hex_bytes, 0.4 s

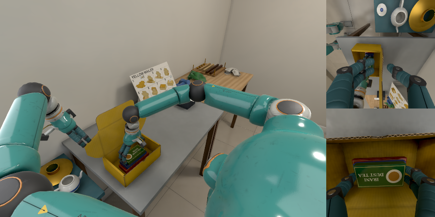R -134 615 556, -6 100 4, -64 0 -77, 104, tips 0 -62 146, 12 59 147, -12 58 147. L -302 443 467, 22 94 26, -77 0 64, 27, tips 0 23 145, 12 -22 147, -12 -22 146. Base. Camera 679, 1 54 84, 100 -2 0

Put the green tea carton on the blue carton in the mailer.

8017FB8148008008001F38007127E48008C17F48008C27F4800800800800800800C88800800800800800800800800800800800800
